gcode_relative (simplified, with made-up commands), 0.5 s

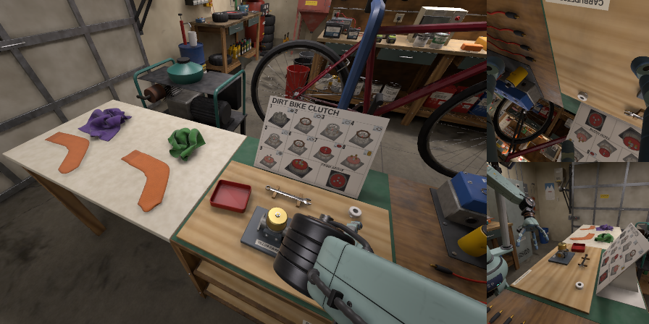R 299 171 182, 53 -34 -77, 29 93 -21, 142, tips 0 -82 147, 71 41 147, -71 41 147. Base. Camera 41 261 615, 57 45 -69, 62 -78 0

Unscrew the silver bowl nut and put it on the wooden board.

G91 G1 X9.1 Y52.6 Z-1.2 A37.9 B7.6 C-40.8 S142.1
